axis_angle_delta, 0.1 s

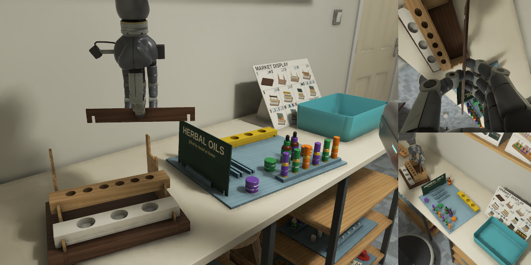R 694 -52 261, 5 -10 -99, 39 -91 11, 0, tips 0 -12 174, 30 9 178, 0 9 177, -30 9 177. Base. Camera 297 629 475, 32 -89 -34, -94 -34 0

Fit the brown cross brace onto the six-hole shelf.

position: 2.9 3.9 -1.2; rotation: -0.05 -0.07 1.00 7.8; thumb: 0.0 2.5 -1.4; index: 0.0 -1.3 -0.6; middle: 0.0 -1.3 -0.6; ring: 0.0 -1.3 -0.6
base: 0.0 0.0 0.0
